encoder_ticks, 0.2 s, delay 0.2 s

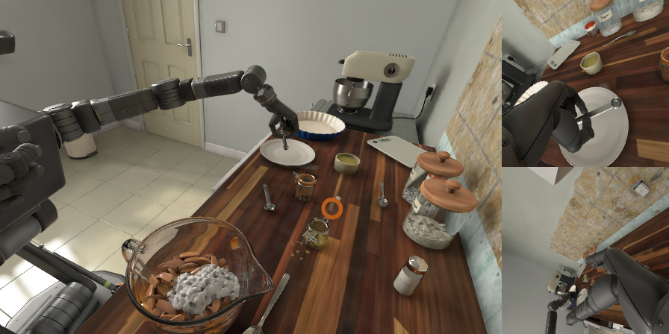R joints 82 32 8 101 80 -89 95, 498 -236 1290, 12 99 7, 99 -11 -12, 96, tips 15 -12 123, 21 106 124, 4 106 125, -13 107 122, -28 104 102. L joints 114 44 -87 47 80 -66 22, 719 438 991, 7 -8 -99, -96 -28 -5, 0, tips 18 -34 107, 19 -54 108, 6 -44 66, -10 -41 59, -22 -41 53. Torso joints 172. Camera 767 -375 1385, -16 83 -54, 97 22 5
2985,2418,2140,3201,2956,1038,3123,96,15,-12,123,21,106,124,4,106,125,-13,107,122,-28,104,102,3340,2544,1057,2581,2953,1295,2301,0,18,-34,107,19,-54,108,6,-44,66,-10,-41,59,-22,-41,53,172

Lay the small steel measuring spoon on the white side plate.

2981,2417,2141,3201,2956,1039,3122,96,15,-12,123,21,106,124,4,106,125,-13,107,122,-28,104,102,3280,2613,1025,2644,2911,1391,2481,0,18,-39,104,19,-52,107,6,-44,66,-10,-41,60,-21,-41,53,173
